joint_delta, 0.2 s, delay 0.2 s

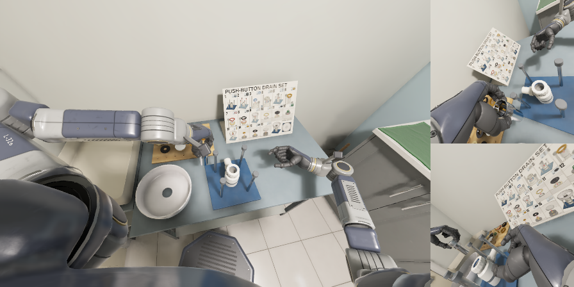R joints 57 38 -63 62 118 -82 -12, 477 -149 151, -42 90 -14, 90 43 0, 28, tips 15 17 124, 15 76 125, 7 44 74, -10 40 66, -22 39 59. L joints 59 99 -89 131 66 -63 60, 392 131 241, 1 0 -100, -93 36 0, 31, tips 15 -24 124, 24 -70 125, 6 -70 125, -10 -43 56, -22 -41 51. Torso joints 630. Base. Head 13 52. Camera 106 17 665, 60 14 -79, 23 -97 0

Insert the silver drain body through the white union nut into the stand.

R501499499502499500500499t500500501i500500500m500500500r500500500l500500500 L237488495429455386658485t501484496i499509498m500507498r500500500l501501501
